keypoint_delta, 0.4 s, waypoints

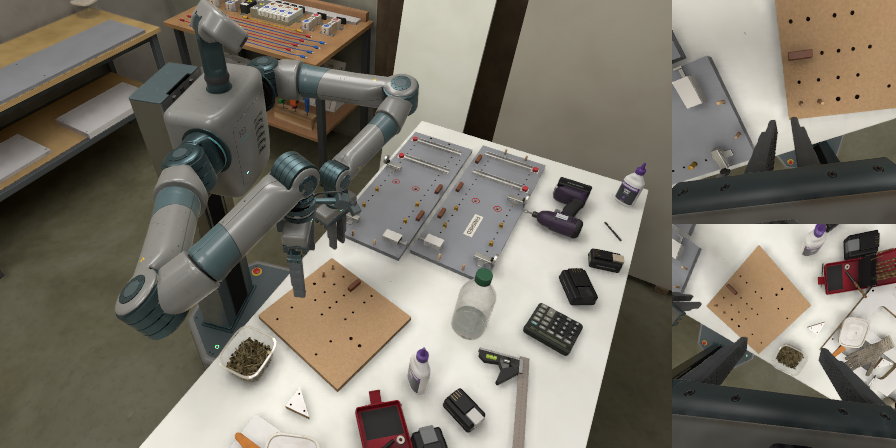R -83 806 663, 0 100 0, -12 0 -99, 122. L -16 1072 983, 0 100 0, -68 0 -73, 24. Base. Camera 1971, -1 71 70, 100 2 0

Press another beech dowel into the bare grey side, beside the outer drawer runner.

R500501500 L462526433497501499499501497 B500500500
